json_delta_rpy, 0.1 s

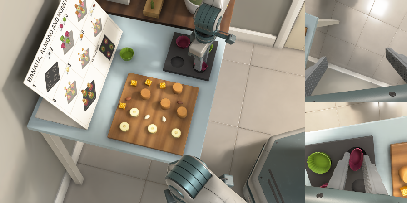R 448 -433 39, 0 0 -100, 74 67 0, 28. L 688 78 260, 0 0 -100, 0 100 0, 128. Base. Camera 802 283 1307, -10 -44 -89, -96 27 -2

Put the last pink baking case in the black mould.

{"right": {"position": {"x": 0.1, "y": 0.0, "z": -1.7}, "grip": 0.19}}
